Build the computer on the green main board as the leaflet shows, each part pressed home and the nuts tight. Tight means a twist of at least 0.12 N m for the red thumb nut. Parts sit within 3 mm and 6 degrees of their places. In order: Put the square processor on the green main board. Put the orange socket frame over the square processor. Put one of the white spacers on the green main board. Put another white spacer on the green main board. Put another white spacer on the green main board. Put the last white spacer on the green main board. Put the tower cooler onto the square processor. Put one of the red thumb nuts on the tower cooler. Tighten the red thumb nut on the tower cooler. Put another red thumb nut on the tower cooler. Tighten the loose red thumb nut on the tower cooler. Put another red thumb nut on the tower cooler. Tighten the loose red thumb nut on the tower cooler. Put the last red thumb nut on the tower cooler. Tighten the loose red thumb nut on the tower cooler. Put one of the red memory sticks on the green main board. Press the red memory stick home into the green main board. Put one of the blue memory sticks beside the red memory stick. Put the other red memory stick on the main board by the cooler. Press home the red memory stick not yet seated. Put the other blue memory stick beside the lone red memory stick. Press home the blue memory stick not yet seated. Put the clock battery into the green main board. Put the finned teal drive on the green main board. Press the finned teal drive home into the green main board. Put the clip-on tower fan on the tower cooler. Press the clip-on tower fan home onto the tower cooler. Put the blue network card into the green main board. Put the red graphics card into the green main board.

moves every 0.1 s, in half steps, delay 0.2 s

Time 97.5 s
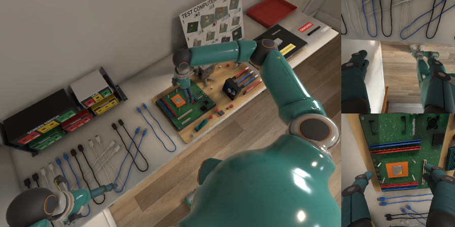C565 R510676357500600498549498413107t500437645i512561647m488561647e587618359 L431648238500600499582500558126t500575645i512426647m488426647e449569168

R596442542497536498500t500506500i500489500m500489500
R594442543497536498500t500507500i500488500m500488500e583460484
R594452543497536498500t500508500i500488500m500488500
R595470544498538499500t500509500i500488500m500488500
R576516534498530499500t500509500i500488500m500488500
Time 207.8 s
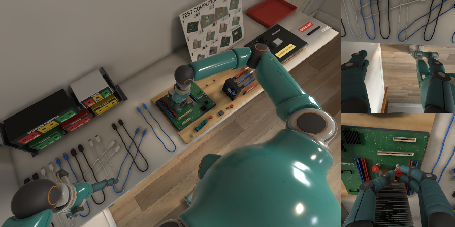C565 R504683339494600498425494434008t500487645i512512646m488511647e579628362 L432648242500600499582500558126t500575645i512426647m488426647e449569172

R500512500
R500512500
R500512500
R500512500
R500512500
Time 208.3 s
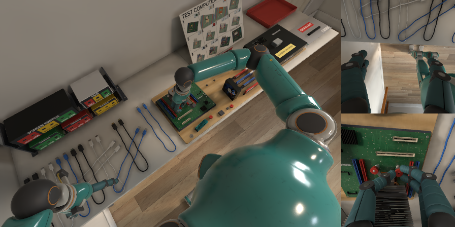C565 R504686339494600498425494434008t500487645i512512646m488511647e579630362 L432648242500600499582500558126t500575645i512426647m488426647e449569172

R500510500
hold
R500500500
hold
hold
hold
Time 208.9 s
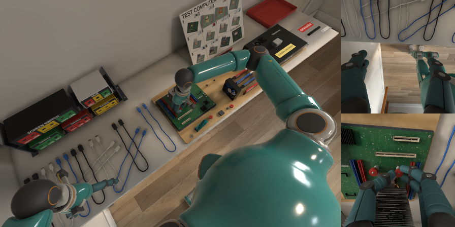C565 R504688339494600498425494434007t500487645i512512646m488511647e579631361 L432648242500600499582500558126t500575645i512426647m488426647e449569172

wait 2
R501502498500514500500
R501502498500528500500
R499502497500532500500
R499502497500530500500
R501502498500520500500
Rt500504499m500495498
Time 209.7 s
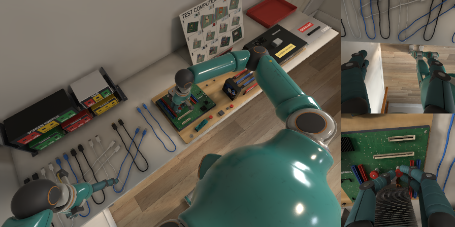C565 R504688339494600499415494447007t500487645i512511646m488511647e579631361 L432648242500600499582500558126t500575645i512426647m488426647e449569172

hold
hold
Rt500502499i500499500m500498499
R499500497502498501500t500500499i500501500m500500501
R498498496507486507500t500499500i500502500m500502500
R495498497513470513500t500497500i500503500m500503500
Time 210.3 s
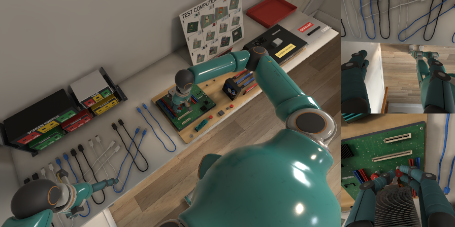C565 R504688339494600500411494454008t500486646i512511646m488512647e579631361 L432648242500600499582500558126t500575645i512426647m488426647e449569172

R498498496518458516500t500497500i500504500m500504500
R500500496521456518500t500496500i500505500m500507500
R502500497520458517500t500496499i500505500
R504500498518464513500
R503502499511478509500
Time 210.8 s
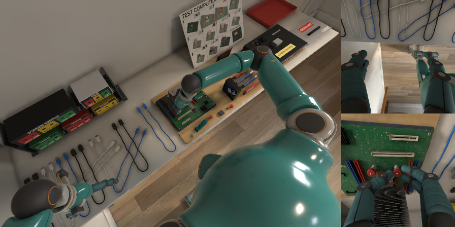C565 R503688338479597510431493428019t500480646i512516646m488517647e585631362 L432648242500600499582500558126t500575645i512426647m488426647e449569172

Rt500501500
R500500500m500500499
hold
hold
hold
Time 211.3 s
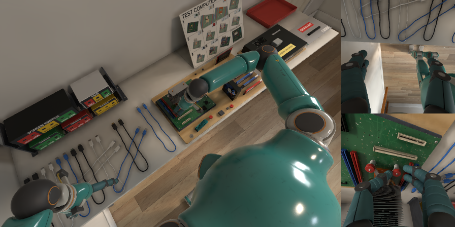C565 R503688338472595513441494419022t500480645i512519646m488519646e588631362 L432648242500600499582500558126t500575645i512426647m488426647e449569172

hold
R499500497
R500500493501500498500
R499502490501498498500
R500502488
R501502487
R501500487
R501500487t500503500
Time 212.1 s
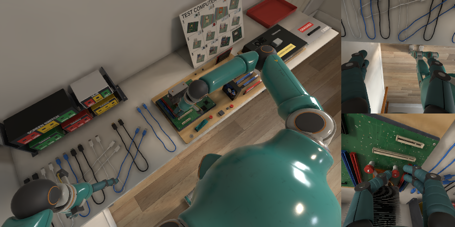C565 R504688336473595514442495419024t500478646i512519646m488519646e586632362 L432648242500600499582500558126t500575645i512426647m488426647e449569172

R499500487t500504499
R496500488t500505499
R491500487t500506499
R490500489
R488498490t500507498
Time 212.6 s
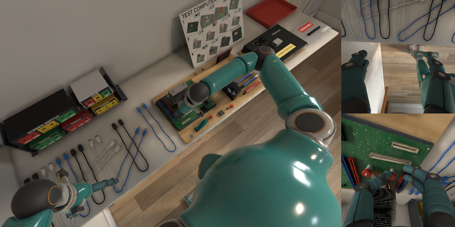C565 R504688333473595514441495419025t500477646i512519646m488519646e585632362 L432648242500600499582500558126t500575645i512426647m488426647e449569172

R485498493
R485498498
R487500501500500500500
R486500503t500501500
R487500501t500498501
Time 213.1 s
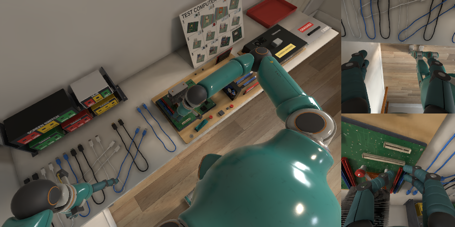C565 R501688331473595513442495419018t500484644i512519646m488519646e581633361 L432648242500600499582500558126t500575645i512426647m488426647e449569172

R489500502t500497501
R491500506t500496501
R492500509
R491500511t500496501
R491502511t500495501
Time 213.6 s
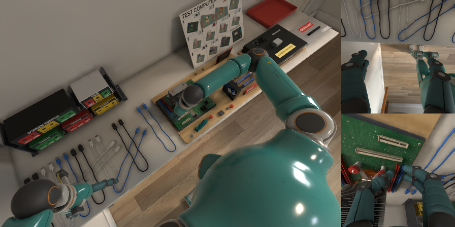C565 R498688332473595513442495419019t500484645i512519646m488519646e579633361 L432648242500600499582500558126t500575645i512426647m488426647e449569172

R497502512t500494501
R500500514t500494502
R502500515t500493502
R505500515t500492502
R508500514t500492502
